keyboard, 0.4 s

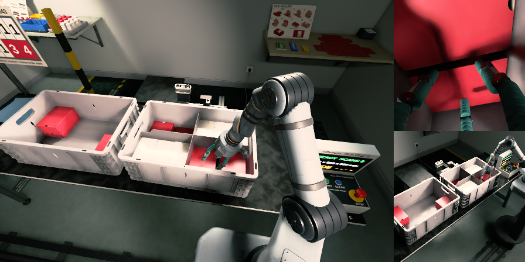R 76 746 458, -32 94 6, 32 17 -93, 74. Base. Head 10 49. Camera 871, 0 75 66, 100 0 0

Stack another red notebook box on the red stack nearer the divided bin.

> d7 f2 s2
